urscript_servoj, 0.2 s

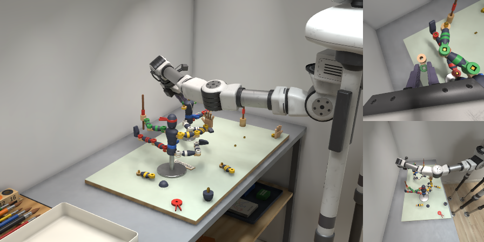R joints -21 83 76 43 70 86 76, 916 -136 150, -9 -59 -80, -99 14 1, 18. Torso joints 669. Base. Camera -317 1373 866, 59 -71 -38, -77 -64 1
servoj([-0.3583, 1.4412, 1.3195, 0.7542, 1.2196, 1.4994, 1.3349])
rq_move(213)
set_torso([0.669])
set_base([0.000, 0.000, 0.0000])

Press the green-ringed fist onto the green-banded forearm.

servoj([-0.3671, 1.4676, 1.3097, 0.8634, 1.2141, 1.4668, 1.1976])
rq_move(255)
set_base([0.000, 0.000, 0.0002])
